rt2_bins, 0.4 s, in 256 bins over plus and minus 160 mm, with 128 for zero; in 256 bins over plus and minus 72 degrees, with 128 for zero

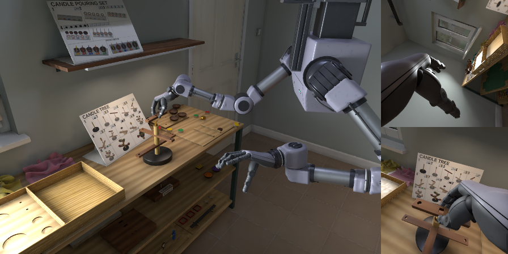R 720 -182 262, 17 35 -92, 88 -47 -1, 20, tips 15 29 124, 22 64 126, 5 64 125, -12 43 55, -28 41 50. L 315 365 310, 59 53 -61, -77 13 -62, 96, tips 15 12 123, 26 -105 124, 5 -106 125, -16 -106 122, -40 -102 103. Base. Camera 341 1115 851, 14 -89 -44, -99 -16 1

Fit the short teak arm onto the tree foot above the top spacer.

0 131 131 123 128 128 128 241 128 128 128 128 128 128 128 128 128 128 128 128 128 128 128 128 128 128 128 128 128 0 128 128 128 128 128 128 128 128 128 128 128 128 128 128 128 128 128 128
